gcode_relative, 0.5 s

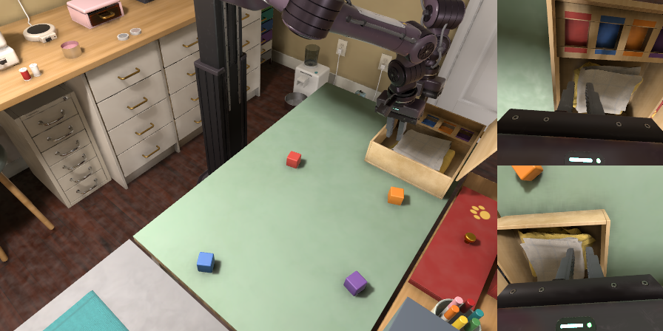R 537 3 101, 11 11 -99, -99 4 -11, 18. L 542 124 100, 10 -12 -99, 99 -4 11, 18. Base. Camera 688 -844 759, -44 54 -72, 79 62 -1

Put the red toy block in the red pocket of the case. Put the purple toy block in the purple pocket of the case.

T1 G91 G1 X2.9 Y-10.1 Z32.5 A-1.2 B-1.1 C0.0 S42.3
T2 G91 G1 X3.1 Y1.9 Z32.6 A1.5 B-1.1 C0.0 S42.0
